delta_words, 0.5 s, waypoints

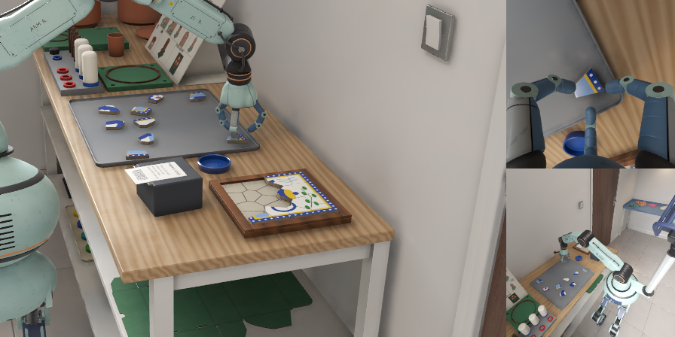R -5 784 1898, 2 99 12, 76 6 -64, 48, tips 0 -32 133, 27 16 133, -28 16 133. Base. Camera 813, 2 42 91, 100 -4 0

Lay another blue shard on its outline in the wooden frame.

R left 2 down 18 away 8 tipaway 1 ccw 1t500500500i499500500m500500500 B500500500
